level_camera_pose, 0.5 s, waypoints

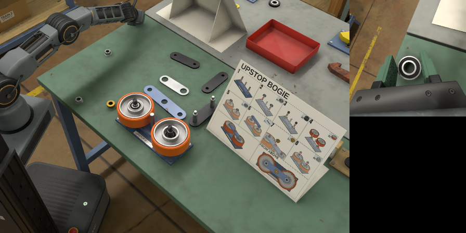R -181 1192 1584, 19 65 73, 97 1 -25, 45. Base. Camera 1229, 0 78 63, 100 0 0
R455798646519565573597501475045 B500500500

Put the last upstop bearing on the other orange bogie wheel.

R459786628522565573595501470034
